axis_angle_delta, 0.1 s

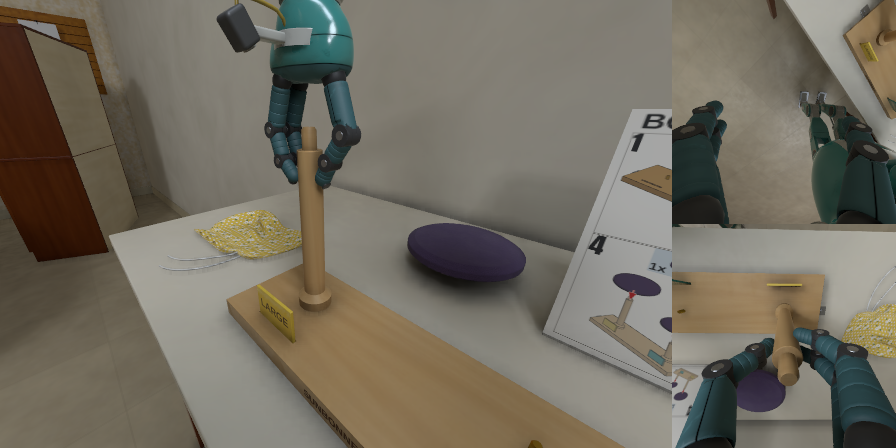R 491 27 203, -1 2 -100, 66 75 1, 18, tips 0 -17 145, 12 18 146, -12 18 146. L 350 344 353, 0 0 -100, 1 -100 0, 126, tips 0 75 145, 12 -74 147, -12 -74 147. Base. Head 0 23. Camera 199 0 265, 92 0 -39, 0 -100 0

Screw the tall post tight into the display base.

right position: 0.1 0.1 0.0; rotation: 0.00 0.02 -1.00 25.5; gripper: 0.3; thumb: 0.0 2.3 -1.1; index: 0.0 -1.7 -0.7; middle: 0.0 -1.8 -0.7
left position: 0.1 0.0 0.0
